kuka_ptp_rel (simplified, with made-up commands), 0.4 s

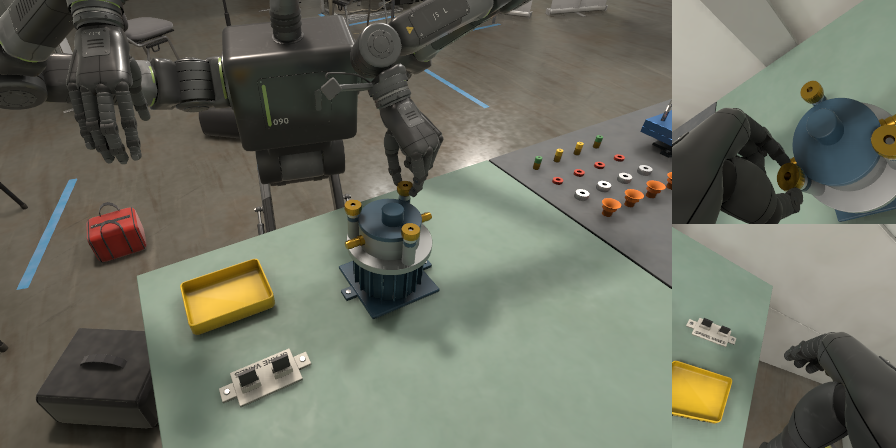R joints 135 58 -76 111 -86 102 -127, 435 -249 1129, 0 0 -100, 100 0 0, 96, tips 15 -12 123, 21 106 124, 4 106 125, -13 107 122, -28 104 102. L joints -32 145 63 123 88 -84 107, 454 151 981, 0 0 -100, -90 -43 0, 13, tips 14 -27 124, 15 -65 125, 6 -45 62, -10 -43 55, -22 -42 51. Torso joints 174. Base. Camera 1037 -51 1417, -76 10 -65, 17 98 -5

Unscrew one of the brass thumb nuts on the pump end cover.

R: PTP_REL {A1 -0.17, A2 0.04, A3 -0.09, A4 0.12, A5 -0.08, A6 -0.13, A7 0.06}
L: PTP_REL {A1 -3.13, A2 -12.76, A3 2.49, A4 2.83, A5 -3.09, A6 15.39, A7 -35.19}
L: GRIP(16.5)
L: SET_thumb({thumb_x -2.3, thumb_y 10.9, thumb_z 2.1})
L: SET_index({index_x -1.4, index_y -10.2, index_z 2.2})
SET_torso({t1 1.0})
